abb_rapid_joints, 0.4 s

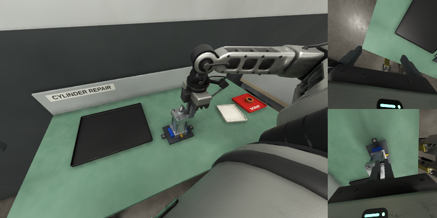R joints 106 81 -104 135 -87 89 -20, 301 -295 156, 0 0 -100, -96 28 0, 12. L joints -31 133 36 111 123 -75 42, 395 257 253, 0 0 -100, 0 -100 0, 110. Torso joints 450. Base. Head -33 45. Camera 108 -44 476, 59 -39 -71, -54 -84 0
T_ROB_R: MoveAbsJ [105.6,81.3,-104.0,134.9,-87.3,89.5,-20.2], vmax, fine, tool0;
T_ROB_R: g_MoveTo 12.0;
T_ROB_L: MoveAbsJ [-31.4,133.1,36.3,111.5,122.8,-74.8,41.8], vmax, fine, tool0;
T_ROB_L: g_MoveTo 110.0;
Set_torso [450.3];
Set_base [0.0,0.0,0.0];
Set_head [-33.0,44.9];

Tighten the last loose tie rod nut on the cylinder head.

T_ROB_R: MoveAbsJ [107.1,81.1,-105.6,135.6,-87.1,89.2,32.8], vmax, fine, tool0;
T_ROB_R: g_MoveTo 0.0;
T_ROB_L: MoveAbsJ [-31.4,133.1,36.3,111.4,122.9,-74.8,41.8], vmax, fine, tool0;
Set_head [-32.9,44.9];
